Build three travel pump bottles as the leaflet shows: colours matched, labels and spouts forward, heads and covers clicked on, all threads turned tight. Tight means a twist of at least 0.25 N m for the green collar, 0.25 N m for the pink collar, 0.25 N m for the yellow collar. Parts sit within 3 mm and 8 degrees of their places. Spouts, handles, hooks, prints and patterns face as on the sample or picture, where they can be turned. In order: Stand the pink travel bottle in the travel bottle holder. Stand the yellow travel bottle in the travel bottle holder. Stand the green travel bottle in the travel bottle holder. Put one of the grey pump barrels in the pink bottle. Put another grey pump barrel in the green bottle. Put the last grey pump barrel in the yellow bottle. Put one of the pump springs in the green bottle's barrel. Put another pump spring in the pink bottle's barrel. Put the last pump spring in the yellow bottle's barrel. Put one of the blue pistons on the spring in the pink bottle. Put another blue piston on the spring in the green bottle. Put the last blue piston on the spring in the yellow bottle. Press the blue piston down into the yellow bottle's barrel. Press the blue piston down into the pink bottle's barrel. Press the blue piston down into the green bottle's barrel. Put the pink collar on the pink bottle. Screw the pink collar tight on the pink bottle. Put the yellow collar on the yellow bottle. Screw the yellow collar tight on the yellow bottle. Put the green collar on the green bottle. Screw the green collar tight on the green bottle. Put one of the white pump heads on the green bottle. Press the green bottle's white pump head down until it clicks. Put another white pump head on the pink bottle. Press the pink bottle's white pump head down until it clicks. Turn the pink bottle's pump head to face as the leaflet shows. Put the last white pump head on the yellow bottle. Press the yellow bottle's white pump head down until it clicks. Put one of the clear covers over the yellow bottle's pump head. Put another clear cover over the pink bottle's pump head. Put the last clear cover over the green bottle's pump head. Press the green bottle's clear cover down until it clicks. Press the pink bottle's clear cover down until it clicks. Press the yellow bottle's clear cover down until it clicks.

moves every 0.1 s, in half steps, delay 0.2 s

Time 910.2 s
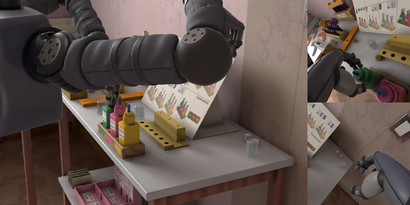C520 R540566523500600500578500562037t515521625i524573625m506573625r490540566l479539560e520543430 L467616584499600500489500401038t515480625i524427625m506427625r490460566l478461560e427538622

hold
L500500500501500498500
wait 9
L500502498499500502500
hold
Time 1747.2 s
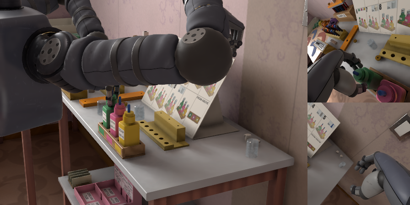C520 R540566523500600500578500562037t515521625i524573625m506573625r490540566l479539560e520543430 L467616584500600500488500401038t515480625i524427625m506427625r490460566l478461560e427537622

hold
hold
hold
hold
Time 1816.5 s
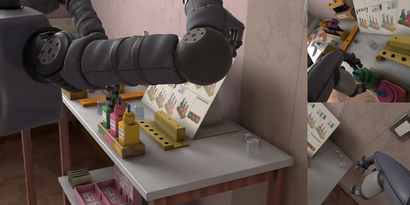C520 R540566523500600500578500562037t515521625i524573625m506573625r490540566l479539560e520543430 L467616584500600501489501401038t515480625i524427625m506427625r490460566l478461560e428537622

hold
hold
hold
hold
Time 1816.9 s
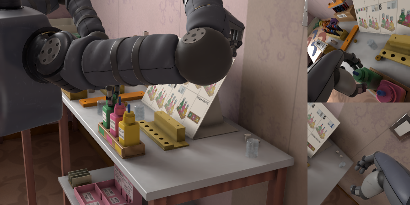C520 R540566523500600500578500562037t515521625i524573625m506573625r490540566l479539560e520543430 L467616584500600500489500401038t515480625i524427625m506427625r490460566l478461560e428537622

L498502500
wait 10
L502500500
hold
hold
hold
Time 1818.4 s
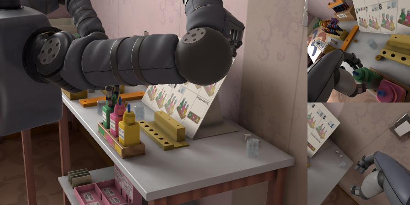C520 R540566523500600500578500562037t515521625i524573625m506573625r490540566l479539560e520543430 L467616584500600500489500401038t515480625i524427625m506427625r490460566l478461560e428537622

hold
L500498500502500500500
hold
L498498499
L498500500500502500500
hold
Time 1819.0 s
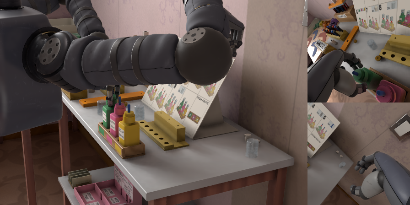C520 R540566523500600500578500562037t515521625i524573625m506573625r490540566l479539560e520543430 L467616584500600501489501401038t515480625i524427625m506427625r490460566l478461560e428537622

hold
hold
hold
hold
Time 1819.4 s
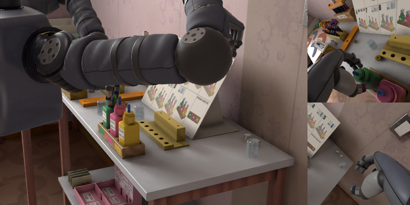C520 R540566523500600500578500562037t515521625i524573625m506573625r490540566l479539560e520543430 L467616584500600501488501401038t515480625i524427625m506427625r490460566l478461560e428537622

L500500500500498500500
L500500500498498500500
hold
hold
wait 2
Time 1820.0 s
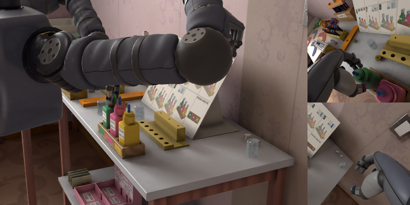C520 R540566523500600500578500562037t515521625i524573625m506573625r490540566l479539560e520543430 L467616584500600500489500401038t515480625i524427625m506427625r490460566l478461560e428537622

hold
L498500500
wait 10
L500500500501500498500
hold
hold
L500500500
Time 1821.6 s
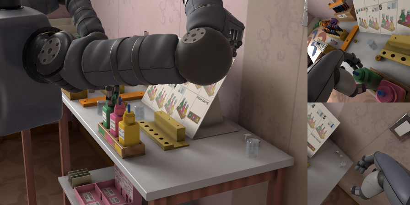C520 R540566523500600500578500562037t515521625i524573625m506573625r490540566l479539560e520543430 L467616584501600500488500401038t515480625i524427625m506427625r490460566l478461560e428537622

hold
hold
L500500500499498502500
hold
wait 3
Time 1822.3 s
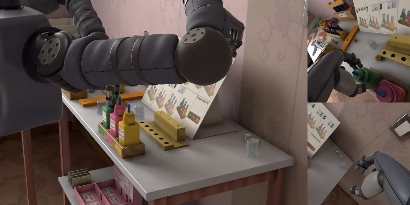C520 R540566523500600500578500562037t515521625i524573625m506573625r490540566l479539560e520543430 L467616584500600500489500401038t515480625i524427625m506427625r490460566l478461560e428538622

hold
L500500500500502500500
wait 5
L498500499501502498500
hold
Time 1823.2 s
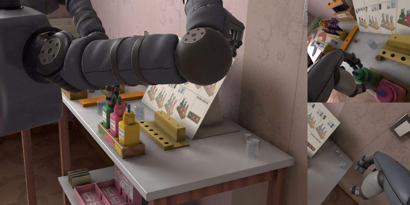C520 R540566523500600500578500562037t515521625i524573625m506573625r490540566l479539560e520543430 L467616584500600500489500401038t515480625i524427625m506427625r490460566l478461560e428538622

L500500500500500500500
hold
hold
hold
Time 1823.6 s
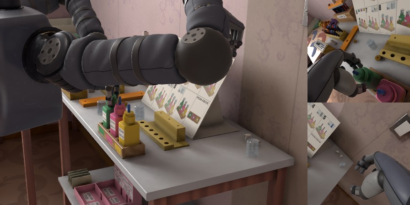C520 R540566523500600500578500562037t515521625i524573625m506573625r490540566l479539560e520543430 L467616584501600500488500401038t515480625i524427625m506427625r490460566l478461560e428537622

hold
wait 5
L499498502499498502500
hold
hold
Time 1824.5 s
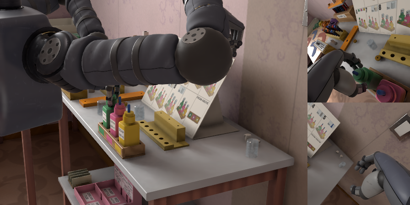C520 R540566523500600500578500562037t515521625i524573625m506573625r490540566l479539560e520543430 L467616584500600500488500401038t515480625i524427625m506427625r490460566l478461560e428538622

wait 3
L500500498502500500500
L500502498
hold
L500500500
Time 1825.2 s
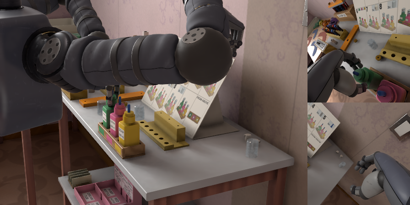C520 R540566523500600500578500562037t515521625i524573625m506573625r490540566l479539560e520543430 L467616584499600500489500401038t515480625i524427625m506427625r490460566l478461560e428537622

hold
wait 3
L500500500500502498500
L500500502
hold
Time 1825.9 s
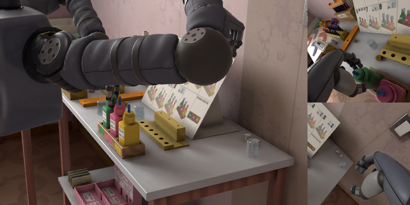C520 R540566523500600500578500562037t515521625i524573625m506573625r490540566l479539560e520543430 L467616584500600500489500401038t515480625i524427625m506427625r490460566l478461560e428538622

hold
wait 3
L500498498
hold
hold
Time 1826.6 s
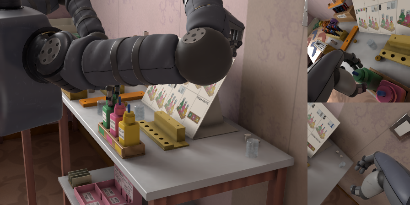C520 R540566523500600500578500562037t515521625i524573625m506573625r490540566l479539560e520543430 L467616584500600500488500401038t515480625i524427625m506427625r490460566l478461560e427538622

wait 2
L500500500500498500500
hold
L498502500
L498502500499500502500
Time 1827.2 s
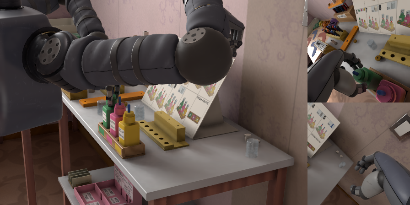C520 R540566523500600500578500562037t515521625i524573625m506573625r490540566l479539560e520543430 L467616584500600500489500401038t515480625i524427625m506427625r490460566l478461560e428537622

hold
L500498500500500500500
hold
L500500500
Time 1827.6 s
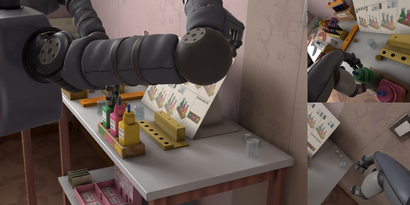C520 R540566523500600500578500562037t515521625i524573625m506573625r490540566l479539560e520543430 L467616584500600500489500401038t515480625i524427625m506427625r490460566l478461560e428538622

hold
hold
hold
L500498500502500500500
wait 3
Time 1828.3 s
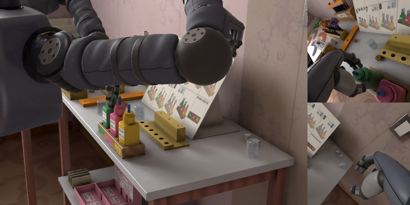C520 R540566523500600500578500562037t515521625i524573625m506573625r490540566l479539560e520543430 L467616584500600500489500401038t515480625i524427625m506427625r490460566l478461560e428538622

hold
hold
L498502500498500499500
hold
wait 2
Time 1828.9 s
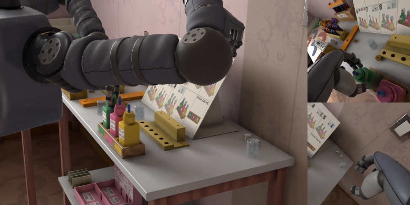C520 R541566523500600500578500562037t515521625i524573625m506573625r490540566l479539560e520543430 L467616584500600500489500401038t515480625i524427625m506427625r490460566l478461560e428538622

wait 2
L500500502500502500500
hold
L500498500
hold
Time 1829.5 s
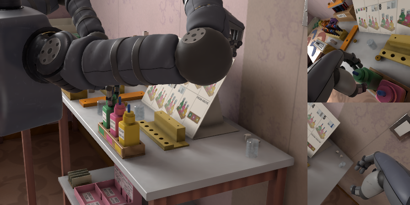C520 R540566523500600500578500562037t515521625i524573625m506573625r490540566l479539560e520543430 L467616584500600500488500401038t515480625i524427625m506427625r490460566l478461560e427538622

hold
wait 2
L500500500502500501500
hold
hold
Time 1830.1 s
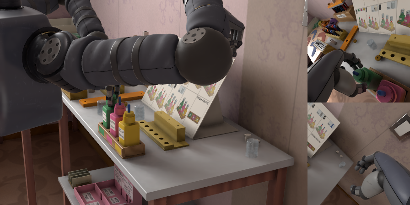C520 R540566523500600500578500562037t515521625i524573625m506573625r490540566l479539560e520543430 L467616584500600500488500401038t515480625i524427625m506427625r490460566l478461560e427538622

L500500500
hold
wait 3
L500500498500498500500
hold
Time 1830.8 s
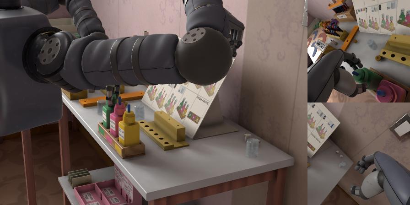C520 R540566523500600500578500562037t515521625i524573625m506573625r490540566l479539560e520543430 L467616584500600501488501401038t515480625i524427625m506427625r490460566l478461560e428538622

hold
L498500500
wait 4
L500500500498500500500
L500500502
hold
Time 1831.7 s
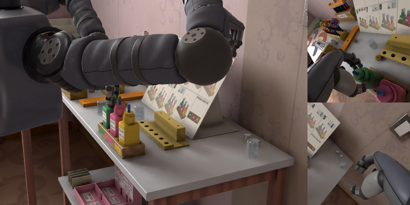C520 R540566523500600500578500562037t515521625i524573625m506573625r490540566l479539560e520543430 L467616584500600501489501401038t515480625i524427625m506427625r490460566l478461560e428538622

hold
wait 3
L500500500500502498500
hold
hold
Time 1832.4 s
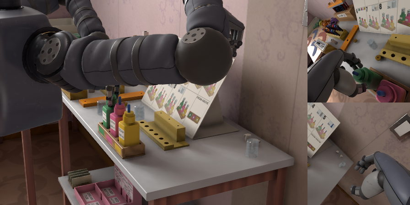C520 R540566523500600500578500562037t515521625i524573625m506573625r490540566l479539560e520543430 L467616584499600500489500401038t515480625i524427625m506427625r490460566l478461560e428538622

hold
L500500498
hold
L498498499502498500500
L498498500
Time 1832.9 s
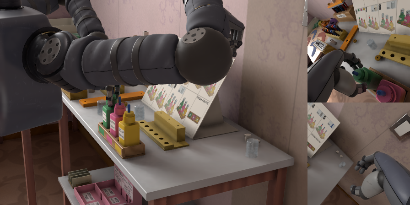C520 R540566523500600500578500562037t515521625i524573625m506573625r490540566l479539560e520543430 L467616584500600500488500401038t515480625i524427625m506427625r490460566l478461560e427538622

hold
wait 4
L500502502499502502500
hold
L500500500
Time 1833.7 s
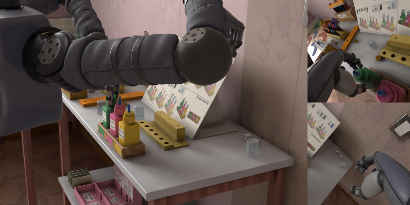C520 R540566523500600500578500562037t515521625i524573625m506573625r490540566l479539560e520543430 L467616584501600500489500401038t515480625i524427625m506427625r490460566l478461560e428538622

hold
hold
hold
hold
hold
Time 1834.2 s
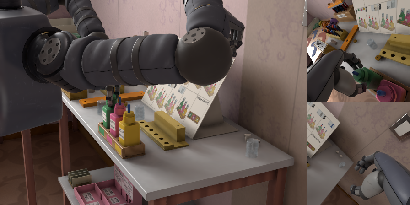C520 R540566523500600500578500562037t515521625i524573625m506573625r490540566l479539560e520543430 L467616584499600500488500401038t515480625i524427625m506427625r490460566l478461560e428538622

L500500500501498498500
hold
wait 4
L500498498499500502500
hold
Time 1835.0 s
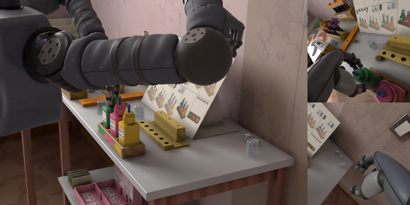C520 R540566523500600500578500562037t515521625i524573625m506573625r490540566l479539560e520543430 L467616584501600500489500401038t515480625i524427625m506427625r490460566l478461560e428538622

hold
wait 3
L498502500501502498500
L499502502
hold
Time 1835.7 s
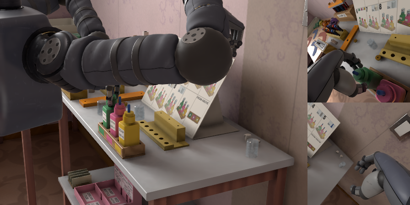C520 R540566523500600500578500562037t515521625i524573625m506573625r490540566l479539560e520543430 L467616584500600500489500401038t515480625i524427625m506427625r490460566l478461560e428538622

hold
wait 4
L500498500498498500500
hold
L500500500
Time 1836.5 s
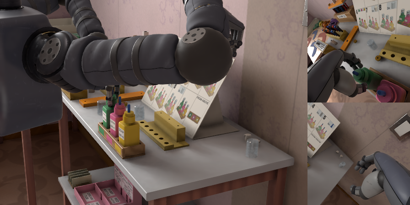C520 R540566523500600500578500562037t515521625i524573625m506573625r490540566l479539560e520543430 L467616584500600500488500401038t515480625i524427625m506427625r490460566l478461560e428538622

hold
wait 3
L500500498500502502500
hold
L500500500
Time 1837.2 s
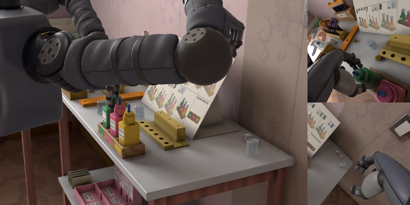C520 R540566523500600500578500562037t515521625i524573625m506573625r490540566l479539560e520543430 L467616584500600500489500401038t515480625i524427625m506427625r490460566l478461560e427538622

L500500500502500500500
hold
hold
hold
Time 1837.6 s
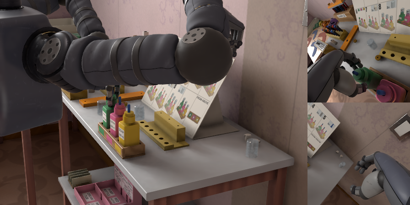C520 R540566523500600500578500562037t515521625i524573625m506573625r490540566l479539560e520543430 L467616584499600500488500401038t515480625i524427625m506427625r490460566l478461560e428538622

hold
hold
L499500502498500499500
hold
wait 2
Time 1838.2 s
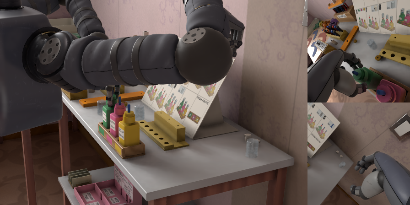C520 R541566523500600500578500562037t515521625i524573625m506573625r490540566l479539560e520543430 L467616584500600500488500401038t515480625i524427625m506427625r490460566l478461560e428538622

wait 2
L500498500
hold
L500498500500498502500
hold
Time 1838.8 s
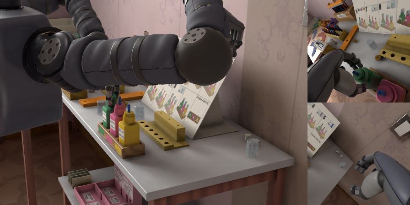C520 R540566523500600500578500562037t515521625i524573625m506573625r490540566l479539560e520543430 L467616584500600500488500401038t515480625i524427625m506427625r490460566l478461560e427538623

hold
hold
hold
hold
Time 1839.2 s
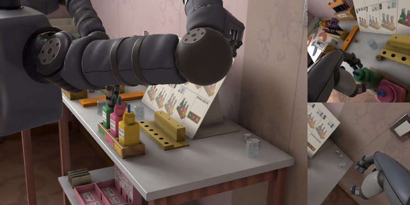C520 R540566523500600500578500562037t515521625i524573625m506573625r490540566l479539560e520543430 L467616584499600500489500401038t515480625i524427625m506427625r490460566l478461560e428538622

L500502498501502498500
hold
L500502500
hold
hold
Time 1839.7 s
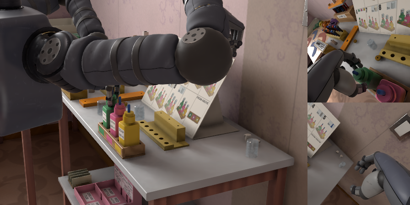C520 R540566523500600500578500562037t515521625i524573625m506573625r490540566l479539560e520543430 L467616584500600500488500401038t515480625i524427625m506427625r490460566l478461560e428538622

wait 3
L500498500
L500498500498498500500
hold
L500500500500500500500
hold
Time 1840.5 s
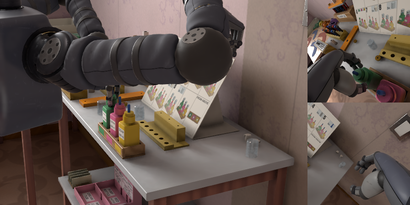C520 R540566523500600500578500562037t515521625i524573625m506573625r490540566l479539560e520543430 L467616584500600500489500401038t515480625i524427625m506427625r490460566l478461560e428538622

hold
hold
hold
L498500500
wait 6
L500500502500502502500
hold
hold
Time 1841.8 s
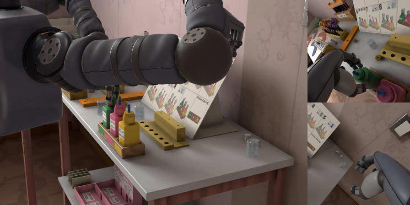C520 R540566523500600500578500562037t515521625i524573625m506573625r490540566l479539560e520543430 L467616584500600500489500401038t515480625i524427625m506427625r490460566l478461560e428538622

hold
hold
hold
L500500498500498498500
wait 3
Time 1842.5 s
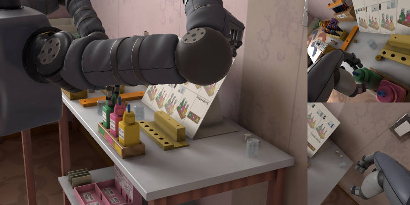C520 R540566523500600500578500562037t515521625i524573625m506573625r490540566l479539560e520543430 L467616584500600500488500401038t515480625i524427625m506427625r490460566l478461560e428538622

hold
hold
L498498500
L498498500502500500500
Le503492495
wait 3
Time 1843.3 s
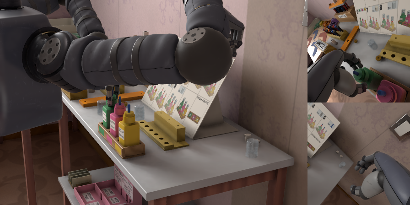C520 R540566523500600500578500562037t515521625i524573625m506573625r490540566l479539560e520543430 L467616584500600501489501401038t515480625i524427625m506427625r490460566l478461560e428537622

hold
hold
L500500500498500500500
L502502500
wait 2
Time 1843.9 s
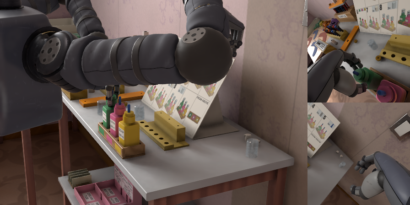C520 R540566523500600500578500562037t515521625i524573625m506573625r490540566l479539560e520543430 L467616584500600500489500401038t515480625i524427625m506427625r490460566l478461560e428537622

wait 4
L498498500
hold
hold
hold
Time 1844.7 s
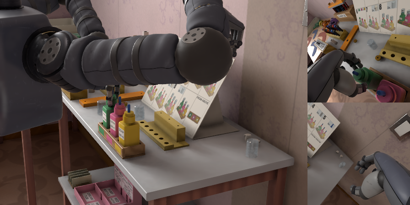C520 R540566523500600500578500562037t515521625i524573625m506573625r490540566l479539560e520543430 L467616584500600500489500401038t515480625i524427625m506427625r490460566l478461560e428537622

hold
hold
hold
L500502500500502500500
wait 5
L500498500500498500500
hold
hold
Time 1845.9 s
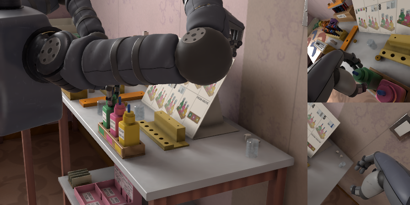C520 R540566523500600500578500562037t515521625i524573625m506573625r490540566l479539560e520543430 L467616584500600500488500401038t515480625i524427625m506427625r490460566l478461560e428537622

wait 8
L498500499
hold
hold
hold
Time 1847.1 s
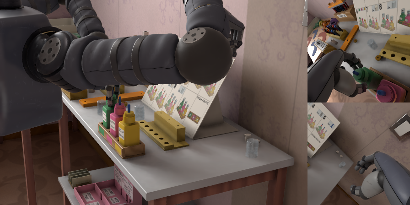C520 R540566523500600500578500562037t515521625i524573625m506573625r490540566l479539560e520543430 L467616584500600500489500401038t515480625i524427625m506427625r490460566l478461560e428537622

hold
hold
L500500502
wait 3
L500500500
hold
L500500500500502500500
hold
L500500500
hold
